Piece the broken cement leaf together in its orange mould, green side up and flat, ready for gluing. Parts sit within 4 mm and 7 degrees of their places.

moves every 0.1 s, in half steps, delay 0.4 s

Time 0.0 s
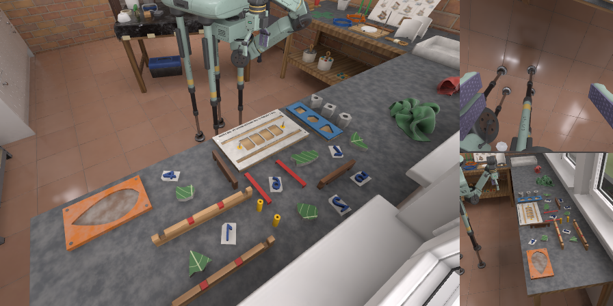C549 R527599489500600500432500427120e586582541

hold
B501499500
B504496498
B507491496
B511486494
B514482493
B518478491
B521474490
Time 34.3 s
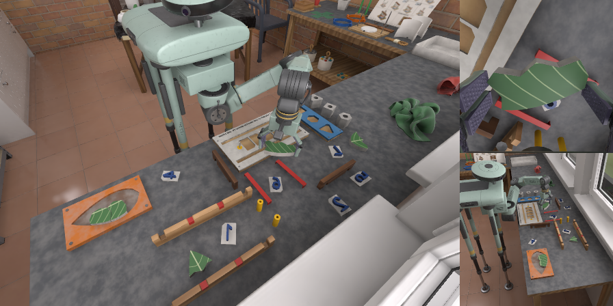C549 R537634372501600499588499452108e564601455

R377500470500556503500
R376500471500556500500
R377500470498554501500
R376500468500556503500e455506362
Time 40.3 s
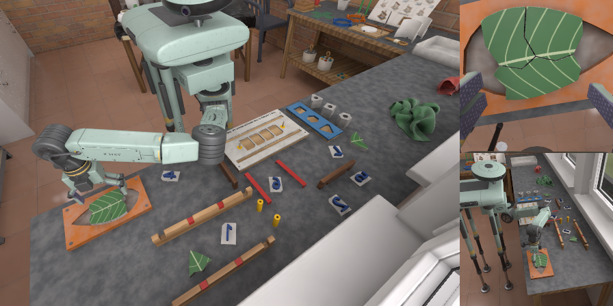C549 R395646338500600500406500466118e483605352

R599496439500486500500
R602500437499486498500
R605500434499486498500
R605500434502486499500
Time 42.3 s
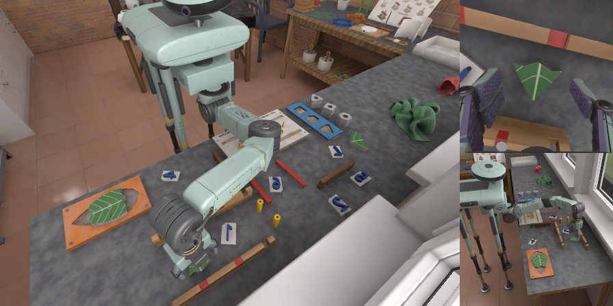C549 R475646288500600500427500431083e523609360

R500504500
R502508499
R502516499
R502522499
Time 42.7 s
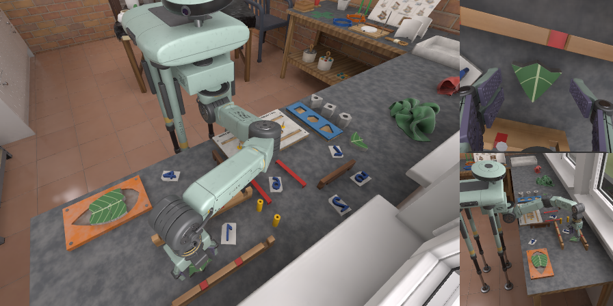C549 R475647288500600500427500431083e524610360

R500524500
R500524500
R500518500
R500510500
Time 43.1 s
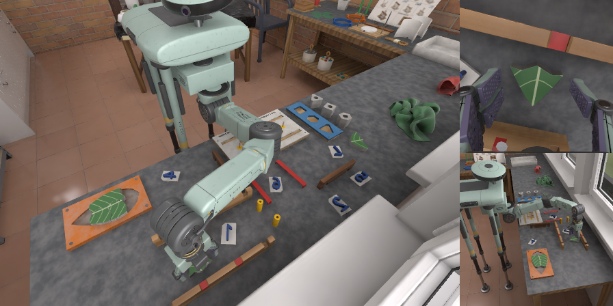C549 R475649288500600500427500431083e524611360

R500504500
hold
hold
hold
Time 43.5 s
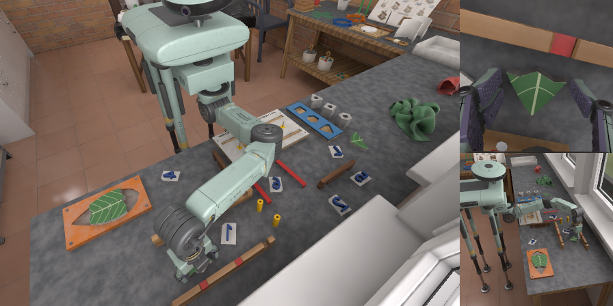C549 R475654288500600500427500431083e525613360

R500500500500500500473
hold
hold
hold
hold
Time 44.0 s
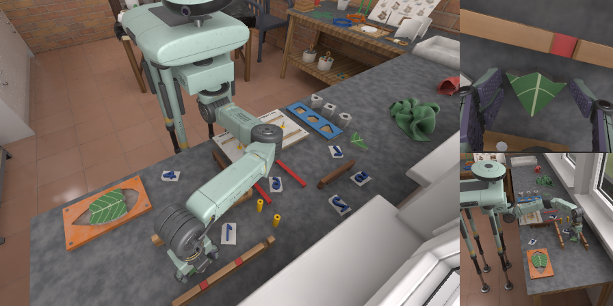C549 R475654288500600500427500431083e525613360

hold
hold
hold
hold
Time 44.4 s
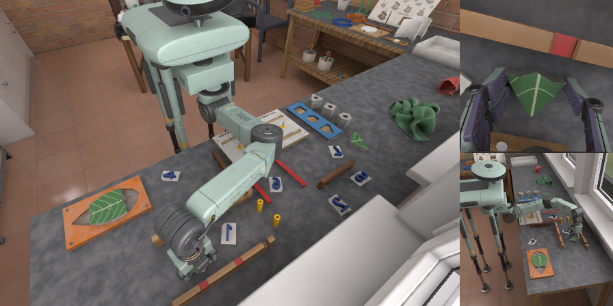C549 R475654288500600500427500431069e525613360

hold
R500488500
R500474500
R498450501
R492430503498496501500
R473422510500484500500
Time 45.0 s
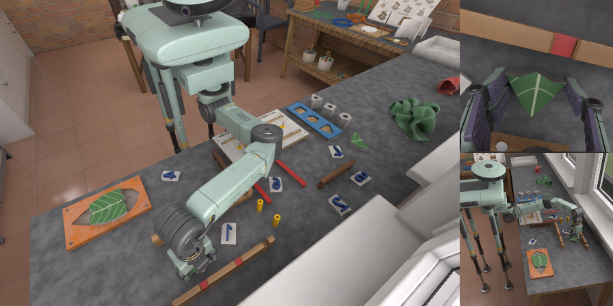C549 R475654288500600500427500431068e525613360

R450428519500474500500
R421450530500462500500
R399474538500454500500
R387490542500452500500
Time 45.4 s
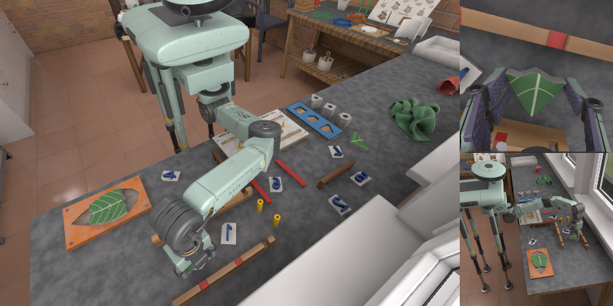C549 R475646288500600500428500431068e523608360

R384496544500452500500
R384498544501452502500
R381500544501450502500
R385500543500450500500
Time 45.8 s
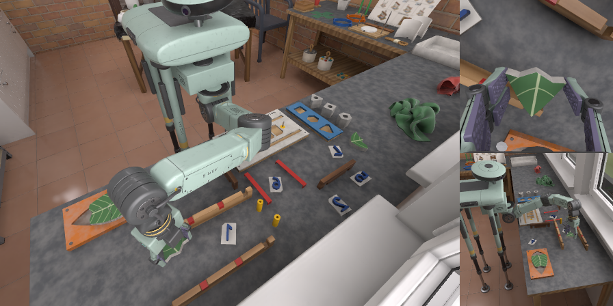C549 R462633293500600500446500416068e514601359

R384500544498450501500
R385500543500452503500
R384500544501452502500
R384504544500450500500
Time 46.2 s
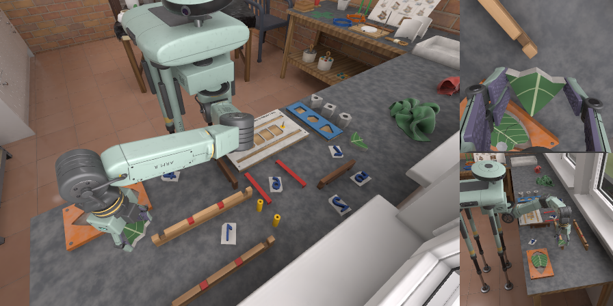C549 R433633304500600500484500401068e501598357

R387512542498450501500
R404526534498456501500
R425540529500462503500
R454550518501474502500
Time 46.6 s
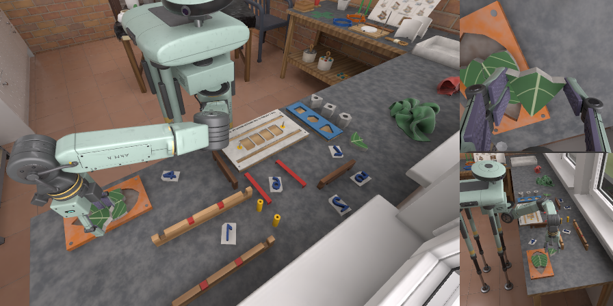C549 R411633313500600500517500401068e484595356

R480548507500488500500
R494534502
R500520500
hold
